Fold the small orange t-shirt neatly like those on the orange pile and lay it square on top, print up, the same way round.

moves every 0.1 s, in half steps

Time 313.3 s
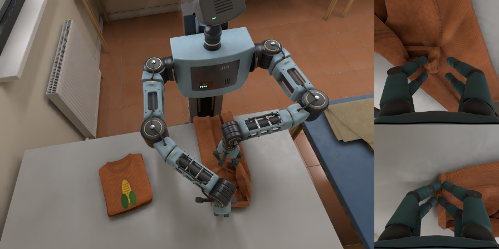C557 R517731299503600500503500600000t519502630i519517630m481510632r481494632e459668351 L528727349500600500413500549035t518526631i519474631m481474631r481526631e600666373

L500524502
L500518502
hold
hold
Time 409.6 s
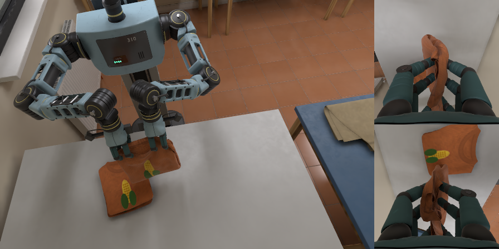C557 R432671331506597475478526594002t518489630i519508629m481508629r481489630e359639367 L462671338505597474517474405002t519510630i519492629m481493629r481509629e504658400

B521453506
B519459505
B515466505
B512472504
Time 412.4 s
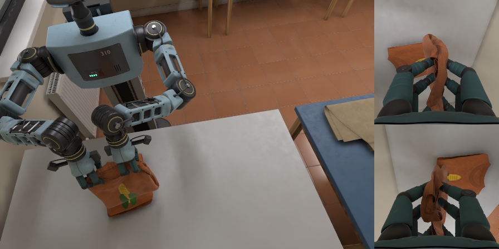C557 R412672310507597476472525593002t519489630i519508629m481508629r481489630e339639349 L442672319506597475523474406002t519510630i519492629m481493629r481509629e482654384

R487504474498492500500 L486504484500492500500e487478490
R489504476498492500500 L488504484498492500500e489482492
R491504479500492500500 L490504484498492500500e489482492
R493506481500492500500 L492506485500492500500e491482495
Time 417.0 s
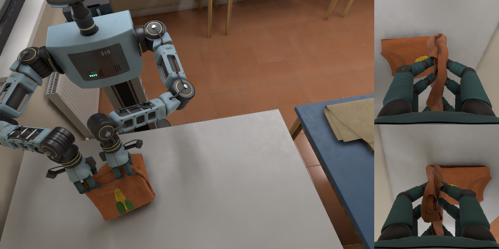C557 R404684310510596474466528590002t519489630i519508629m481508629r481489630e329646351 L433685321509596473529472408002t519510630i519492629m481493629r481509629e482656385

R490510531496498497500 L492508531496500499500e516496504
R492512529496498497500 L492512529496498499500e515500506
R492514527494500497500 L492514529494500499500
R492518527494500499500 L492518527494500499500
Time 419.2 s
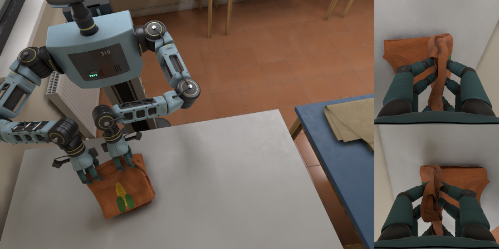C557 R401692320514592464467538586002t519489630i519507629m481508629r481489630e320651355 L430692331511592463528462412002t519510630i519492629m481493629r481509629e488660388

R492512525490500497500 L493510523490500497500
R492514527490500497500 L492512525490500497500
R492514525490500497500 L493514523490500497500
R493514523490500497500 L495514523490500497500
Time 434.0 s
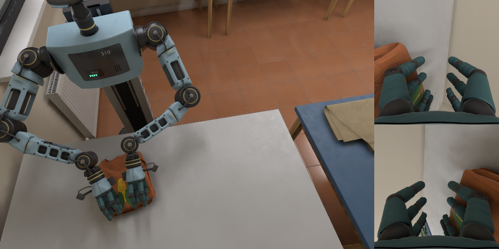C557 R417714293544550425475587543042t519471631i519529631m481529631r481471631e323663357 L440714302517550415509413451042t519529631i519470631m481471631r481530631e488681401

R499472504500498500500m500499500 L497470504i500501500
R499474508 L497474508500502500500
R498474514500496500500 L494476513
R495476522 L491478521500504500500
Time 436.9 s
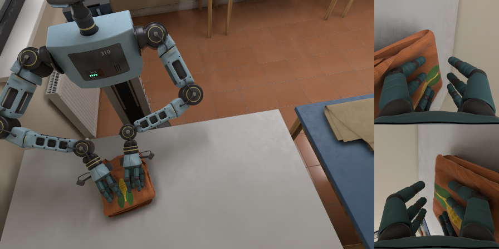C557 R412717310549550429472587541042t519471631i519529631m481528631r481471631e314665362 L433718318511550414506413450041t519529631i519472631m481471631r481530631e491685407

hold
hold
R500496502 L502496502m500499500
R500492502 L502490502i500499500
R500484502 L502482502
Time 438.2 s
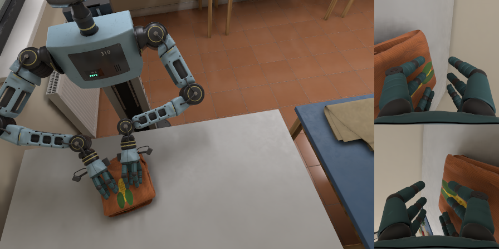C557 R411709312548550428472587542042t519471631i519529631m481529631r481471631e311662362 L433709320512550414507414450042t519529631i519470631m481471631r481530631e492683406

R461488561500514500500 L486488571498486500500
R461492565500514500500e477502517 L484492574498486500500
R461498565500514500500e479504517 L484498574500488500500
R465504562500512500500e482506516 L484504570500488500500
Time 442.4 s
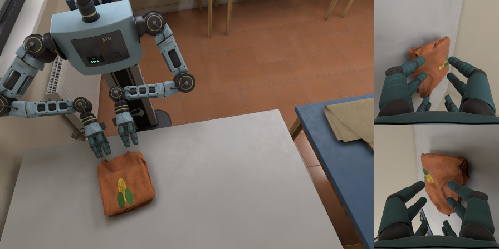C557 R396710356537550422479587545042t519471631i519529631m481529631r481471631e302665388 L424709367525550417514413452042t519529631i519471631m481471631r481530631e484690431

B446506500
B454505500
B466504499
B481503499
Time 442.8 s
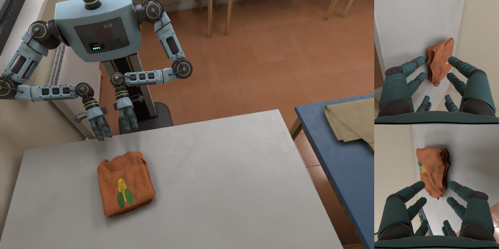C557 R393709374537550421479587545042t519471631i519529631m481529631r481471631e299665408 L422709385525549417514413453042t519529631i519471631m481471631r481530631e481690451

hold
hold
hold
hold
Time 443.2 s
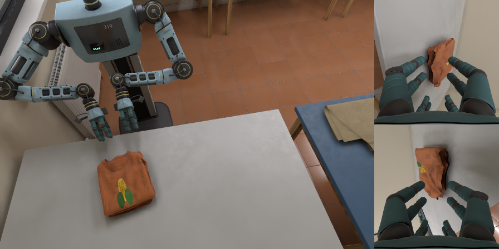C557 R393710373537550422479586546042t519471631i519529631m481529631r481471631e299665410 L422710384525550417514413452042t519529631i519471631m481471631r481530631e481690452

hold
hold
hold
hold
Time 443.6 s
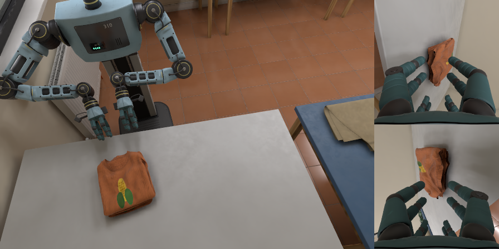C557 R393710374537550422479587545042t519471631i519529631m481529631r481471631e299665410 L422710385525550417514413452042t519529631i519471631m481471631r481530631e481690452

hold
R500498502
hold
hold
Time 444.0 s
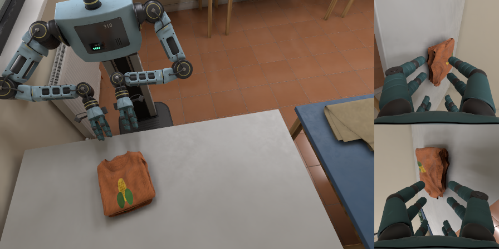C557 R393710374537550422479587545042t519471631i519529631m481529631r481471631e299665410 L422710385525550417514413452042t519529631i519471631m481471631r481530631e481690452

hold
hold
hold
hold
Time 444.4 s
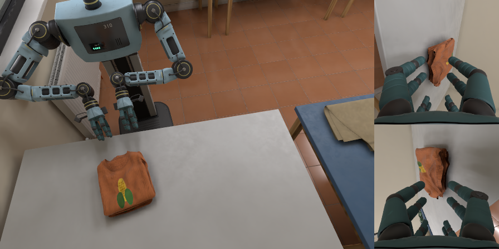C557 R393710374537550422479587545042t519471631i519529631m481529631r481471631e299665410 L422710385525550417514413452042t519529631i519471631m481471631r481530631e481690452

hold
hold
hold
hold
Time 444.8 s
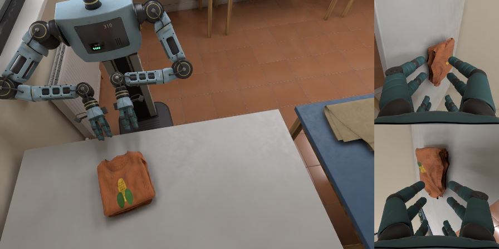C557 R393710374537550422479587545042t519471631i519529631m481529631r481471631e299665410 L422710385525550417514413452042t519529631i519471631m481471631r481530631e481690452

done
